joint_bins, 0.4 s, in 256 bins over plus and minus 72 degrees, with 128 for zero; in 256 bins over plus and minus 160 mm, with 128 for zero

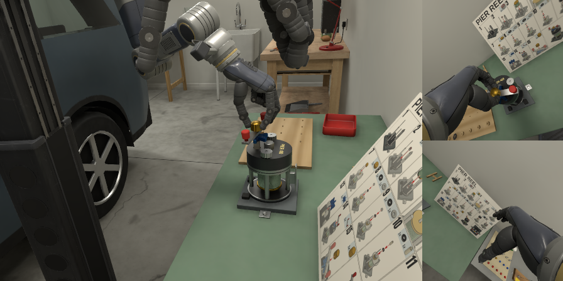R joints 92 49 -53 120 60 -100 1, 369 -393 1248, 0 0 -100, 100 0 0, 96, tips 15 -12 123, 21 106 124, 4 106 125, -13 107 122, -28 104 102. L joints 14 13 -63 101 -13 -78 42, 415 -19 1037, 0 0 -100, -99 16 0, 17, tips 15 -30 124, 24 -62 125, 6 -61 125, -10 -42 56, -22 -42 51. Torso joints 817. Base. Camera 389 -649 1288, -11 90 -42, 99 8 -8

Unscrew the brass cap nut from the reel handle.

128 128 128 128 128 128 128 255 128 128 128 128 128 128 128 128 128 128 128 128 128 128 128 143 126 122 130 142 137 101 43 126 138 131 129 122 130 128 123 130 128 128 128 128 128 128 128 128 128 128
